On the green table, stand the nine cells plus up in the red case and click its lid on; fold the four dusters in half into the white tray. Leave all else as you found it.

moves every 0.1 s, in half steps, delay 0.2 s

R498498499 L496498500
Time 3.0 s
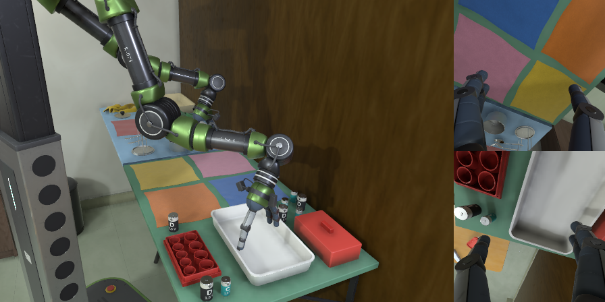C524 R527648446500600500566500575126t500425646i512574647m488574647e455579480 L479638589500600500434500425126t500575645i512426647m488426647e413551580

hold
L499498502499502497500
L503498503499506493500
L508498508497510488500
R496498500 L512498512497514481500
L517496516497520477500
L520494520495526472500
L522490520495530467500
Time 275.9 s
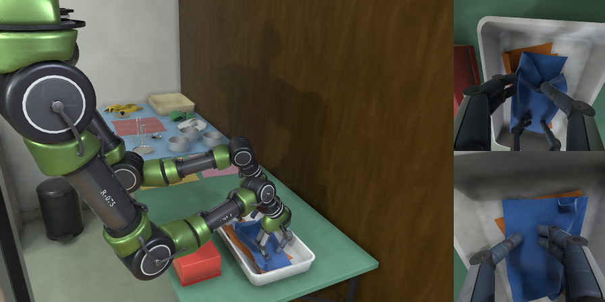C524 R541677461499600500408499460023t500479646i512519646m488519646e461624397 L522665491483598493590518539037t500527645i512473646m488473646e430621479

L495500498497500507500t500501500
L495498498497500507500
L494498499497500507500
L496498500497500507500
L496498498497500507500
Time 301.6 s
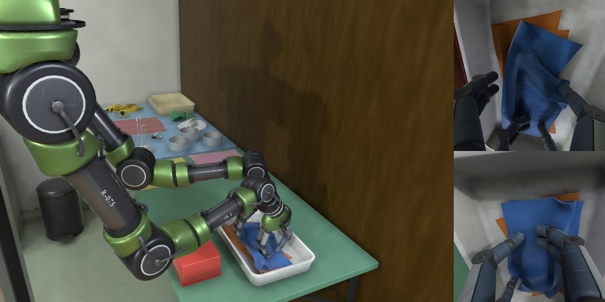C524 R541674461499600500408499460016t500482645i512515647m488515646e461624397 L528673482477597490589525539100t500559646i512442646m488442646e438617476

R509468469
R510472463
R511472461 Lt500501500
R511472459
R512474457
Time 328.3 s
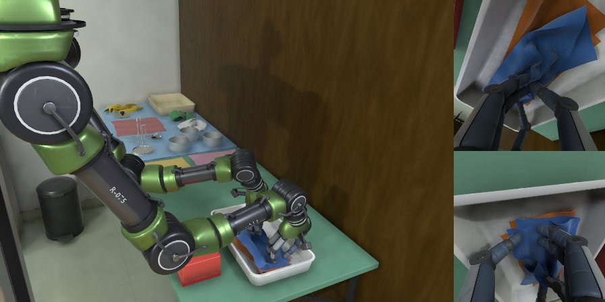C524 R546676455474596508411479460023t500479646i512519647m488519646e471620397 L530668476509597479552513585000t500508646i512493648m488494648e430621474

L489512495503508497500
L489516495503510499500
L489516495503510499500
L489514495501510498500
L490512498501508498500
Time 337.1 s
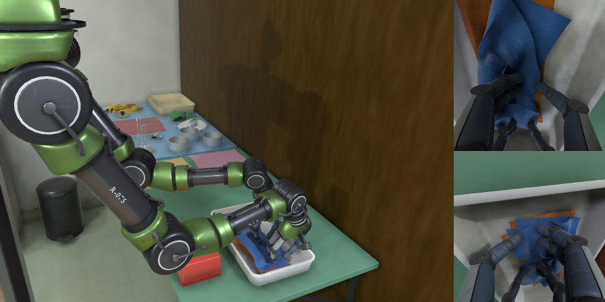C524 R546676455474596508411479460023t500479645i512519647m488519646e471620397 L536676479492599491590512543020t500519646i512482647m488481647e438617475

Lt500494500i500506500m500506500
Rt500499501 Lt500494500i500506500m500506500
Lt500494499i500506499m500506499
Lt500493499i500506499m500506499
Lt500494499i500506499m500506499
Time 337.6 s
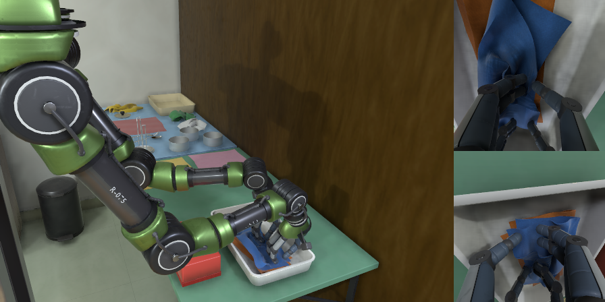C524 R546676455474596508411479460023t500479645i512519647m488519646e471620397 L536676479492599491590512543007t500512646i512488647m488488647e438617475

Lt500494500i500506500m500505500
Lt500494499i500506499m500505500
Rt500499500 Lt500498499i500508499m500505500
Lt500496498i500505498m500501499
Lt500490496i500509496m500505498
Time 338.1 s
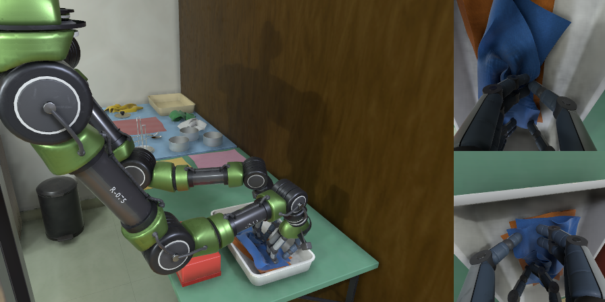C524 R546676455474596508411479460023t500479646i512519647m488519646e471620397 L536676479492599491590512543000t500507647i512492648m488495647e438617475

Lt500484493i500512494m500508496
Lt500481490i500516492m500512494
hold
Lm500510495
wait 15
L497496501500498500500
L497492503500496500500
L498484505499494497500
L498480505500492496500
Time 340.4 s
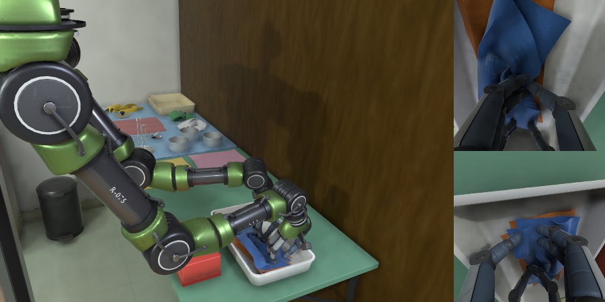C524 R546676455474596508411479460023t500479645i512519647m488519646e471620397 L536676479491599491589512543000t500504646i512493648m488498646e438617475

Rt500498501 L499476508500490496500
L497476507500488496500
L499474508500488496500
Rt500499501 L497474507500488496500
L499476508500490496500
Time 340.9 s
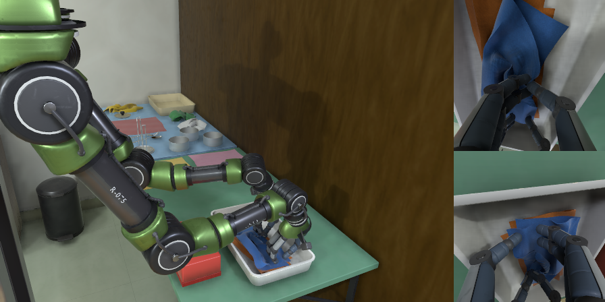C524 R546676455474596508411479460023t500479646i512519647m488519646e471620397 L536673480494599490587510548000t500504646i512493648m488498646e437618475

L497482507502492496500
L498486505
L497490503501496498500
Rt500498500
hold
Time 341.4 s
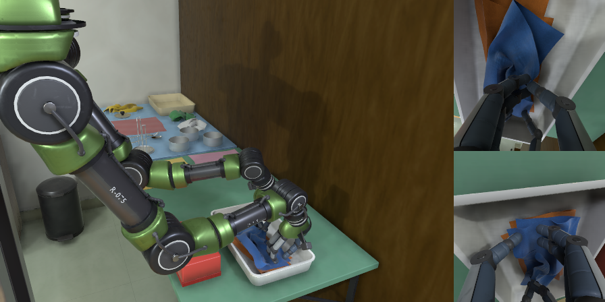C524 R546676455474596508411479460023t500480646i512519647m488519646e471620397 L536668482498599490584507554000t500504645i512493648m488498646e436618476

R497498501
hold
R498500499
Rt500499500
R498500499 L497496501500498500500
L493494501500494500500
L488490503500486500500
L482486505503480499500
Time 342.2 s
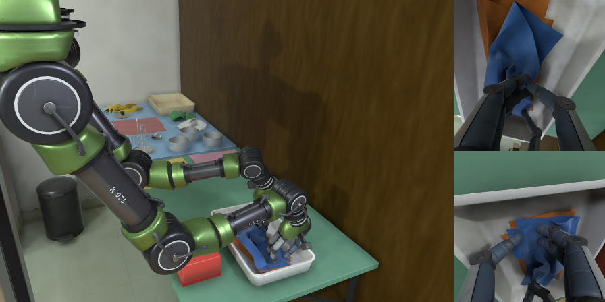C524 R546676455474596508411479460023t500479645i512519647m488519646e471620397 L536668482498599490583507555000t500504645i512493648m488498646e436619476

L478480506503476499500
R498500499 L478478506503474499500
L475478507502474501500
L475478507502472501500
L475478507502472501500
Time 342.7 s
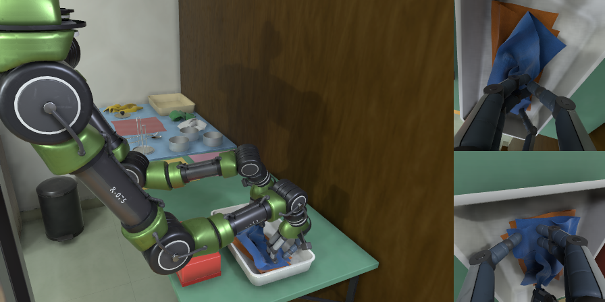C524 R546676455474596508411479460023t500479645i512519647m488519646e471620397 L532664483500600491574506567000t500504645i512493648m488498646e433620475

L475478507503472499500
Rt500500501 L475478507503472499500
L475480507503472499500
L473482506502474501500
Rt500499500 L472484505504474502500
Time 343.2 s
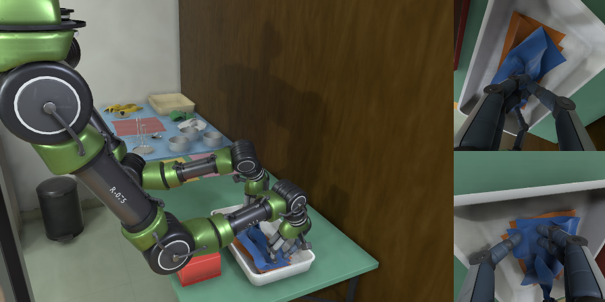C524 R546676455474596508411479460023t500479645i512519647m488519646e471620397 L528661485502600492561505579000t500504645i512493648m488498646e431621474

L471484502503474503500
L471486501505474504500
L471486501505476504500
L470488500505476504500
L470488500505476502500
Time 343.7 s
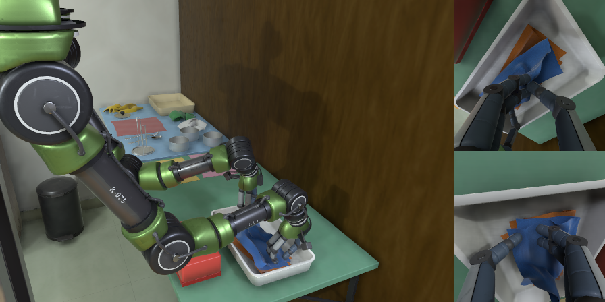C524 R546676455474596508411479460023t500480645i512519647m488519646e471620397 L522657486502600495543503590000t500504645i512493648m488498646e429622474

L469486502505474502500
L471488501504476502500
L476490500503480503500
L480492500503484503500
L485494500501488503500
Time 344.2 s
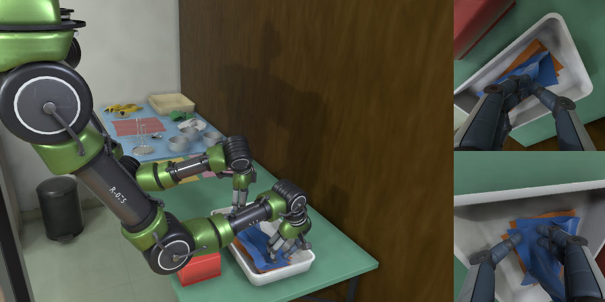C524 R546676455474596508411479460023t500479645i512519647m488519646e471620397 L517655486501600499528501596000t500504645i512493648m488498646e428622473

L489496500
hold
L496498500
hold
L497498501502500501500
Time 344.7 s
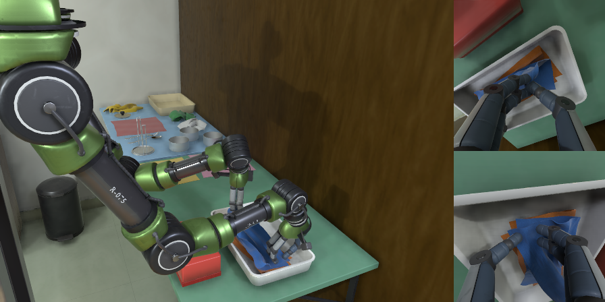C524 R546676455474596508411479459022t500480645i512519647m488519646e471620397 L514654486500600499520501598000t500504645i512493648m488498646e428623473

hold
hold
L495502498
L492504494
Rt500498501 L488510493500502500500
L486512492
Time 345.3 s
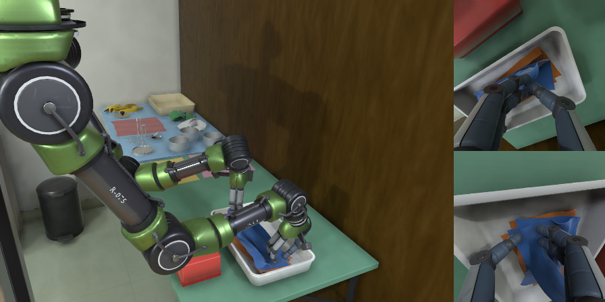C524 R546676455474596508411479459022t500480645i512519647m488519646e471620397 L514654486500600500520500598000t500504645i512493648m488498646e427623472

L484516491500504500500
L482516490
Rt500498500 L481518489500504500500
L482516490
L483516488500504500500
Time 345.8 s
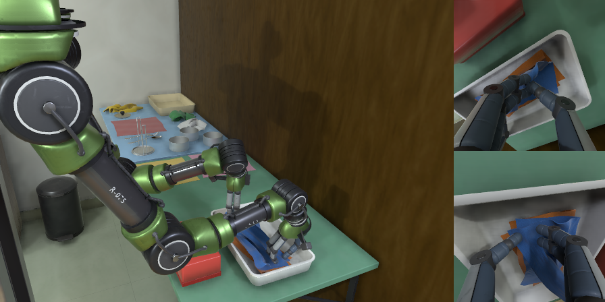C524 R546676455474596508411479459023t500479646i512519647m488519646e471620397 L512657484500600500522500598000t500504645i512493648m488498646e425624472

L483516488
L485516489
L486512492500502500500
L489508495
L491506496
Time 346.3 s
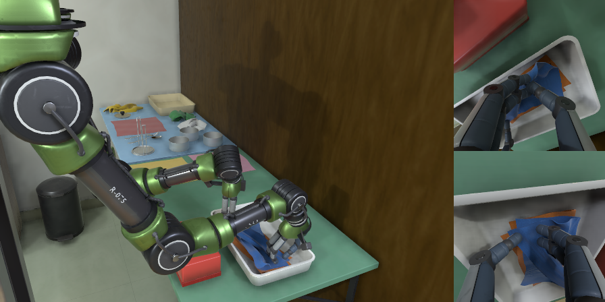C524 R546676455474596508411479459023t500479645i512519647m488519646e471620397 L508661482500600500524500597000t500504645i512493648m488498646e420625472

hold
hold
Rt500498501
hold
hold
L502496505
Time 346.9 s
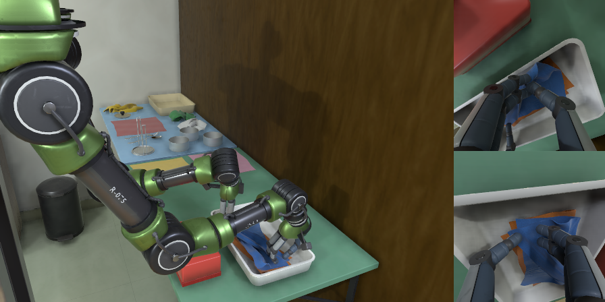C524 R546676455474596508411479459023t500479645i512519647m488519646e471620397 L507662481500600500525500597000t500504645i512493648m488498646e419626472

L508492508
L513488515500498500500
L518486519500496500500
L522484520500494500500
L523482521501494498500
L523482523501494498500
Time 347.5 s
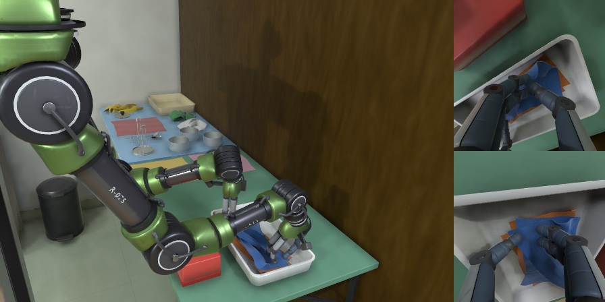C524 R546676455474596508411479459023t500479646i512519647m488519646e472620397 L510661483500600500523500597000t500504645i512493648m488498646e421625472

L523484523501494498500
L525486524500494500500
Rt500499501 L525492522500492500500
L525496522500492500500
L525502524501490498500
